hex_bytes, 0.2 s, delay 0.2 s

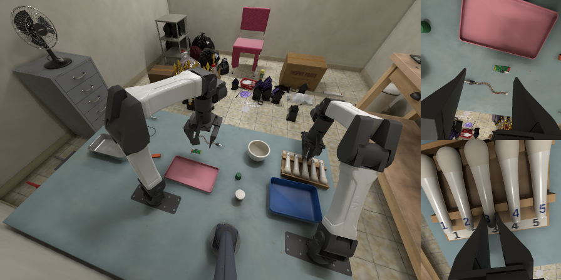R 436 609 391, -7 98 -19, -94 -1 33, 16. L -38 486 385, -1 100 -2, -96 -1 28, 75. Camera 640, 0 77 64, 100 0 0

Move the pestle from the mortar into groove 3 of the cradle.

8017FA7D97F97DE8059C6800800800800800800000
